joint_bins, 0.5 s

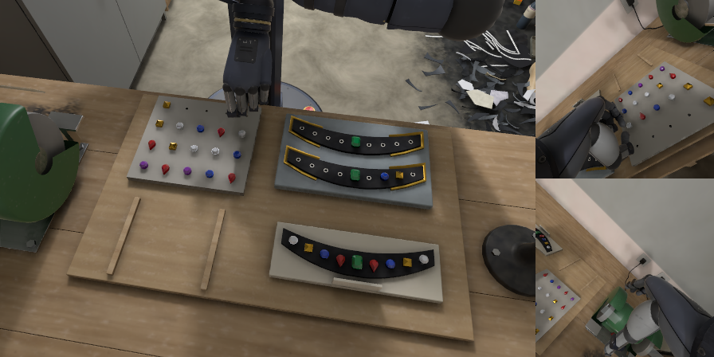R joints 121 65 -74 112 -89 100 -133, 452 -293 343, 0 0 -100, 100 0 0, 96, tips 15 -12 123, 21 106 124, 4 106 125, -13 107 122, -28 104 102. L joints 85 20 -90 128 46 -97 96, 419 -18 66, 5 -1 -100, -99 16 -5, 1, tips 18 -35 105, 19 -58 106, 6 -43 73, -10 -40 65, -21 -39 59. Torso joints 575. Camera 863 32 585, -50 0 -87, 0 100 0

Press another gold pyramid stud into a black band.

128 128 128 128 128 128 128 255 128 128 128 128 128 128 128 128 128 128 128 128 128 128 128 125 51 128 78 129 108 147 12 128 128 127 128 128 128 128 128 128 128 128 128 128 128 128 128
